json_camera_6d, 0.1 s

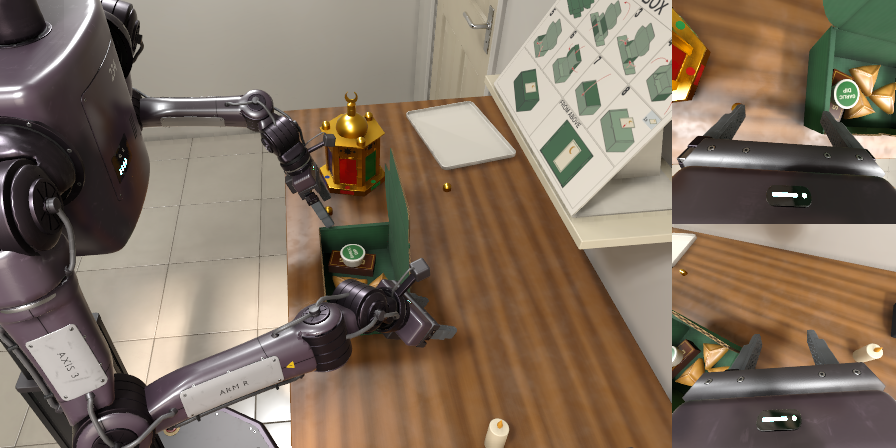R 170 160 979, 66 20 73, 53 57 -63, 65. L -22 -37 1317, 47 73 50, 7 53 -84, 110. Base. Camera 1796, -4 -74 -67
{"right": {"position": [0.170, 0.160, 0.979], "rotation": [0.535, -0.800, -0.270, 0.528, 0.567, -0.633], "gripper": 0.065}, "left": {"position": [-0.022, -0.037, 1.317], "rotation": [0.880, -0.430, -0.201, 0.068, 0.533, -0.843], "gripper": 0.110}, "base": [0.000, 0.000, 0.000]}

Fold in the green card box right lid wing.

{"right": {"position": [0.144, 0.151, 0.991], "rotation": [0.508, -0.828, -0.238, 0.591, 0.536, -0.603], "gripper": 0.066}, "left": {"position": [-0.024, -0.032, 1.322], "rotation": [0.884, -0.422, -0.200, 0.070, 0.543, -0.837], "gripper": 0.110}, "base": [0.000, 0.000, 0.000]}
